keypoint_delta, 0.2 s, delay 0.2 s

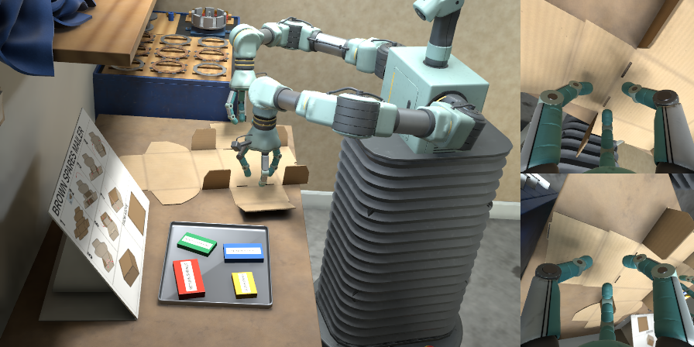R 20 879 1762, 6 94 -34, 15 -34 -93, 51, tips 0 -33 147, 29 17 147, -29 17 147. L 70 893 1462, 1 100 0, -94 0 34, 49, tips 0 33 147, 28 -16 147, -28 -16 147. Base. Camera 1787, 4 52 85, 100 -8 0

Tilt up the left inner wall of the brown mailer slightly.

R493505449496500527498519531t500500500i500500500m500501500 L513509509493499501503500503t500500500i500500500m499500500 B500500500
